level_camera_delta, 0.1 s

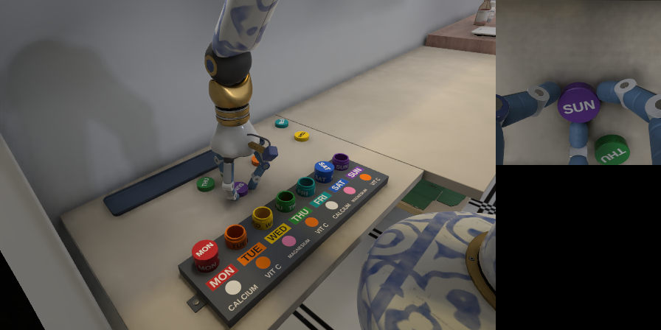R -38 380 492, 0 100 1, -97 0 -23, 38, tips 0 -27 147, 24 13 147, -23 14 147. Base. Camera 395, -3 56 83, 100 5 0

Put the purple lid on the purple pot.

R500500500500500500482t500505500i495498500m505497500 B500500500
